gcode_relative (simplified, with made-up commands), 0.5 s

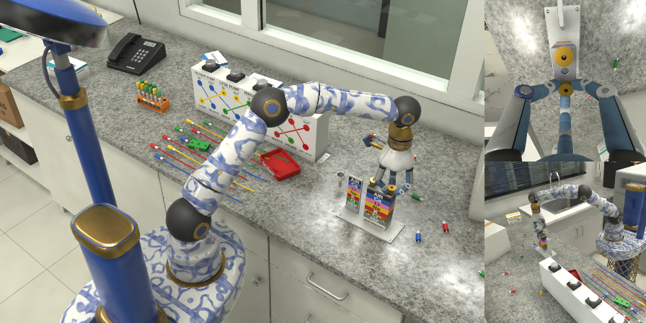R 510 -327 1055, 1 -1 -100, 82 -57 1, 19, tips 0 -17 147, 16 10 146, -14 8 146. Base. Camera -529 -692 2036, 58 50 -64, 62 -78 -5

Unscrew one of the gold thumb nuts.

G91 G1 X0.1 Y-0.2 Z0.2 A0.1 B0.4 C60.2 S4.0
